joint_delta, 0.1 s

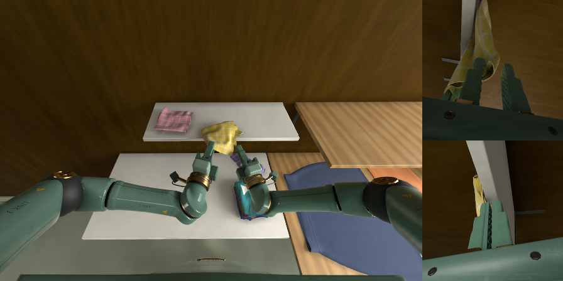R joints 51 30 -111 86 -44 -85 67, 502 -107 1142, 94 31 16, 17 0 -99, 2. L joints 51 21 -104 102 -20 -91 43, 464 0 1196, 96 -27 0, 0 -1 100, 22. Torso joints 608. Base. Head 0 48. Camera 93 0 1645, 67 0 -74, 0 -100 0

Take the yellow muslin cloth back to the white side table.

R503508500513502501495498 L480515498530488479496503
